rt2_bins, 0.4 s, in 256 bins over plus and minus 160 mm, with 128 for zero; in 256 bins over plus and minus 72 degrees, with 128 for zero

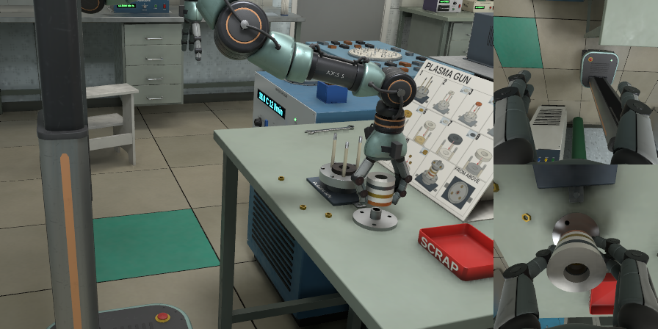R 509 -455 59, 0 0 -100, 100 2 0, 50, tips 0 -34 145, 12 33 147, -12 33 147. L 276 289 225, 0 0 -100, 0 -100 0, 126, tips 0 75 145, 12 -74 147, -12 -74 147. Base. Camera -104 -1403 554, 30 88 -37, 95 -30 4

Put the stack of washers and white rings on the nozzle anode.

0 129 129 115 128 128 128 184 128 128 128 128 128 128 128 128 128 128 128 128 128 128 128 0 128 128 128 128 128 128 128 128 128 128 128 128
